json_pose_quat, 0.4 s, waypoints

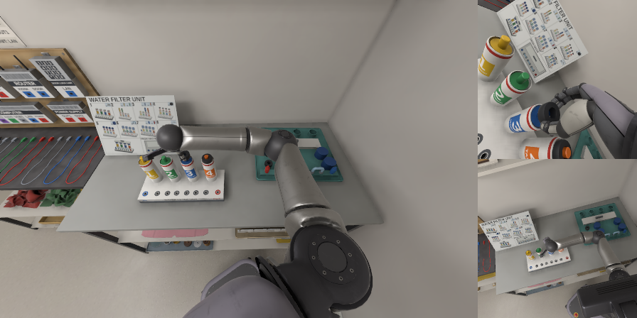R 563 -60 209, 1 -3 -100, 97 -25 2, 34, tips 13 14 104, 20 60 105, 5 62 105, -8 36 47. Base. Head -31 52. Camera 116 -40 675, 53 -32 -78, -51 -86 0
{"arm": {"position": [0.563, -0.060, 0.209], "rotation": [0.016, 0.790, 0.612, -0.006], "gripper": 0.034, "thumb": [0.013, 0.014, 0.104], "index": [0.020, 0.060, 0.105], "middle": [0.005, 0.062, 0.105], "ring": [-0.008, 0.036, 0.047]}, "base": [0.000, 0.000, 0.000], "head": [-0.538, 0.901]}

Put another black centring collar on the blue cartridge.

{"arm": {"position": [0.562, -0.060, 0.197], "gripper": 0.019, "thumb": [0.013, 0.026, 0.102], "index": [0.019, 0.054, 0.104], "middle": [0.005, 0.056, 0.103], "ring": [-0.008, 0.035, 0.048]}}
